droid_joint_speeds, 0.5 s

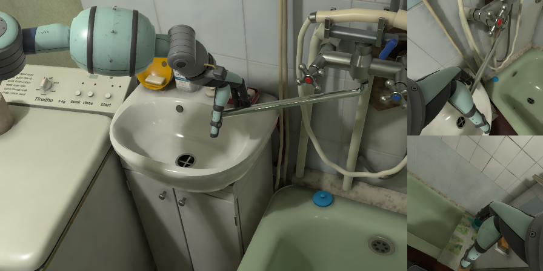R joints 140 18 -100 124 -84 79 -75, 384 17 1223, 0 0 -100, 100 0 0, 96, tips 15 -12 123, 21 106 124, 4 106 125, -13 107 122. L joints 40 101 -59 70 87 -54 61, 344 810 1008, 10 -21 -97, -17 -97 19, 96, tips 15 12 123, 21 -106 124, 4 -106 125, -13 -107 122. Torso joints 456. Camera 740 98 1740, -40 61 -69, 88 45 -12

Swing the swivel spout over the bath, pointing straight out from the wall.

[0.00, 0.00, 0.00, 0.00, 0.00, 0.00, 0.00, 0.00, 0.000, 0.000, 0.000, 0.000, 0.000, 0.000, 0.000, 0.000, 0.000, 0.000, 0.000, 0.000, -0.03, 0.01, 0.10, 0.41, -0.28, -0.14, 0.61, 0.00, 0.000, 0.000, 0.000, 0.000, 0.000, 0.000, 0.000, 0.000, 0.000, 0.000, 0.000, 0.000, 0.000]
